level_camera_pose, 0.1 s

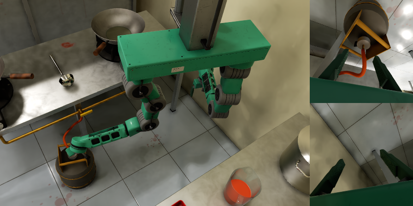R 424 1500 1290, 0 100 0, -96 0 -28, 104. L -374 1494 791, -29 89 34, -76 -1 -65, 70. Base. Camera 1886, 5 78 62, 100 -7 0
R606875572500600500404500472104 L407873448471589534424499435070 B500500500

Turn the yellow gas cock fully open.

R606875573 L412862450472589536421500438030
